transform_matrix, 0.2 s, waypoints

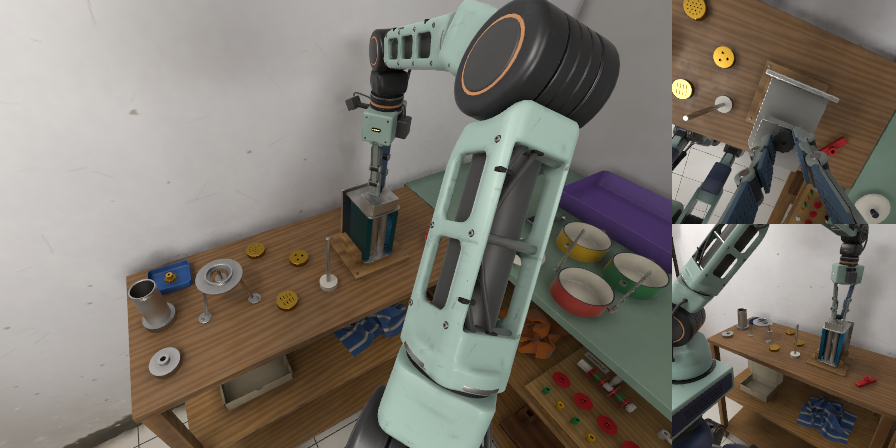R 499 -290 236, 1 0 -100, 59 -81 0, 25. Base. Camera -7 95 669, 66 -36 -66, -48 -88 0
matrix: 0.811 0.585 0.008 0.499 0.585 -0.811 0.001 -0.290 0.007 0.004 -1.000 0.236; gripper: 0.025
base: 0.000 0.000 0.000

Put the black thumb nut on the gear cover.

matrix: 0.962 0.274 0.007 0.500 0.274 -0.962 -0.002 -0.289 0.006 0.004 -1.000 0.235; gripper: 0.022
